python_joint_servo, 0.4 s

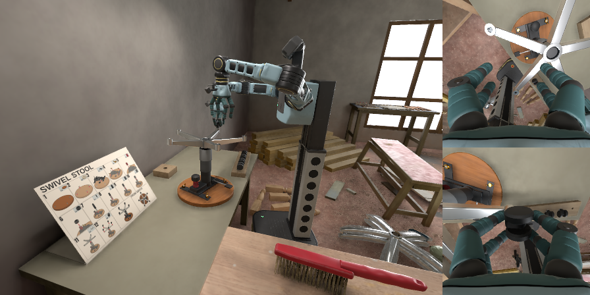R joints 93 3 -87 70 -89 97 -10, 485 37 358, -1 -4 -100, -22 -98 4, 36, tips 20 -22 128, 19 30 131, -19 26 131, -19 -19 128. L joints 136 63 -120 97 -70 99 -17, 452 339 473, 0 0 -100, 67 -74 0, 75, tips 19 46 131, 19 -45 131, -19 -46 132, -19 45 131. Torso joints 732. Base. Camera 384 1359 670, 6 -94 -34, -100 -7 2
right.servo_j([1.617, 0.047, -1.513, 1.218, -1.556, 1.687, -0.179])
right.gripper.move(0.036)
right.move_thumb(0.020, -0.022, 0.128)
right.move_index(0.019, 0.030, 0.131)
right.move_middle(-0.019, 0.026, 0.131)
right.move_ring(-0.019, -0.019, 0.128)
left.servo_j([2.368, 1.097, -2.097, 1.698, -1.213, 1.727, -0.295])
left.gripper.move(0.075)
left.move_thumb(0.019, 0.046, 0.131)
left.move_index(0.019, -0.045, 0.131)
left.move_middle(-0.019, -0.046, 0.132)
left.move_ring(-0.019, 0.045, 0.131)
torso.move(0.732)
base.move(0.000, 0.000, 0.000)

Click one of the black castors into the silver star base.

right.servo_j([1.644, 0.020, -1.495, 1.180, -1.535, 1.719, -0.186])
right.gripper.move(0.021)
right.move_thumb(0.019, 0.006, 0.115)
right.move_index(0.019, -0.020, 0.103)
right.move_middle(-0.018, -0.021, 0.103)
right.move_ring(-0.019, 0.019, 0.105)
left.servo_j([2.373, 1.101, -2.096, 1.702, -1.213, 1.731, -0.293])
left.move_index(0.019, -0.046, 0.131)
left.move_middle(-0.019, -0.047, 0.132)
left.move_ring(-0.019, 0.046, 0.131)
